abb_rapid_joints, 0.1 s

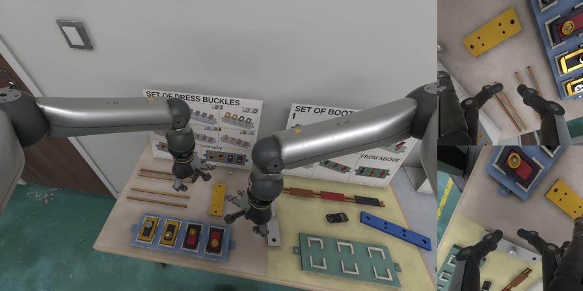R joints 89 30 -113 124 -70 -15 154, 373 -117 81, 1 1 -100, 89 46 2, 24, tips 0 -22 145, 23 102 129, 0 20 146, -23 98 133. L joints 88 20 -107 92 -72 -3 118, 518 78 83, 1 0 -100, -73 69 0, 24, tips 0 22 145, 23 -101 131, 0 -20 147, -23 -100 131. Torso joints 792. Base. Head -3 49. Camera 134 -4 716, 66 -3 -75, -5 -100 0
T_ROB_R: MoveAbsJ [88.8,30.2,-112.9,124.2,-70.1,-14.8,154.3], vmax, fine, tool0;
T_ROB_R: g_MoveTo 24.3;
T_ROB_R: Set_thumb [0.0,-21.8,145.1];
T_ROB_R: Set_index [23.0,102.4,129.0];
T_ROB_R: Set_middle [0.0,20.2,146.3];
T_ROB_R: Set_ring [-23.0,97.7,133.5];
T_ROB_L: MoveAbsJ [87.7,19.6,-107.4,91.5,-71.7,-3.1,118.4], vmax, fine, tool0;
T_ROB_L: g_MoveTo 24.2;
T_ROB_L: Set_thumb [0.0,21.9,144.9];
T_ROB_L: Set_index [23.0,-100.8,130.9];
T_ROB_L: Set_middle [0.0,-20.0,146.7];
T_ROB_L: Set_ring [-23.0,-100.4,131.1];
Set_torso [791.8];
Set_base [0.0,0.0,0.0];
Set_head [-3.0,48.6];

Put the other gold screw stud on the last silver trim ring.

T_ROB_R: MoveAbsJ [88.8,30.4,-112.9,124.2,-70.0,-14.8,154.1], vmax, fine, tool0;
T_ROB_R: g_MoveTo 24.2;
T_ROB_R: Set_thumb [0.0,-22.4,145.0];
T_ROB_R: Set_index [23.0,102.5,128.9];
T_ROB_R: Set_middle [0.0,19.9,146.2];
T_ROB_R: Set_ring [-23.0,102.0,129.1];
T_ROB_L: MoveAbsJ [87.8,19.4,-107.4,91.5,-71.8,-3.1,118.4], vmax, fine, tool0;
T_ROB_L: g_MoveTo 24.5;
T_ROB_L: Set_thumb [0.0,21.7,144.8];
T_ROB_L: Set_index [23.0,-103.2,128.5];
T_ROB_L: Set_middle [0.0,-20.3,146.0];
T_ROB_L: Set_ring [-23.0,-103.1,128.6];
Set_base [0.0,-2.1,-0.3];
